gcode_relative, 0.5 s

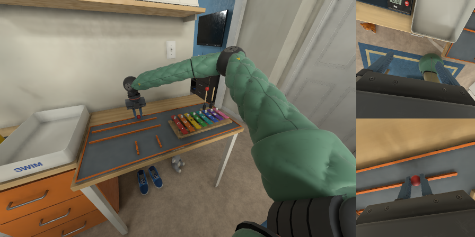R 832 -59 804, 0 0 -100, 0 -100 0, 23. L 590 485 1070, 0 0 -100, 0 -100 0, 110. Base. Head -24 34. Camera 142 -32 1225, 76 -34 -56, -40 -92 1

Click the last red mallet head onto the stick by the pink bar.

T1 G91 G1 X-12.3 Y-103.0 Z54.4 A0.0 B0.0 C0.0 S0.0
T2 G91 G1 X-0.2 Y-0.4 Z0.3
